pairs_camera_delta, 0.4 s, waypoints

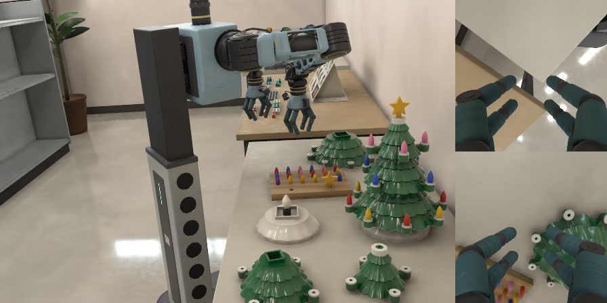R 271 -86 1743, 9 94 33, 85 -25 46, 36, tips 19 -26 131, 19 26 131, -19 26 131, -19 -26 131. L 128 -153 1969, 9 94 33, -85 25 -46, 37, tips 19 27 131, 19 -26 131, -19 -26 131, -19 26 131. Base. Camera 1406, -9 -94 -33

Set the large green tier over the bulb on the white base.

R: position x=+1 y=+1 z=+1 rotation rx=+0.0 ry=+0.0 rz=+0.1 grip=+1 thumb thumb_x=+0 thumb_y=+0 thumb_z=+0 index index_x=+0 index_y=+0 index_z=+0 middle middle_x=+0 middle_y=+0 middle_z=+0 ring ring_x=+0 ring_y=+0 ring_z=+0 | L: position x=+1 y=+1 z=+1 rotation rx=+0.0 ry=+0.0 rz=+0.1 grip=-1 thumb thumb_x=+0 thumb_y=+0 thumb_z=+0 index index_x=+0 index_y=+0 index_z=+0 middle middle_x=+0 middle_y=+1 middle_z=+0 ring ring_x=+0 ring_y=+0 ring_z=+0 | base forward=+17 left=+16 turn_left=-9.8
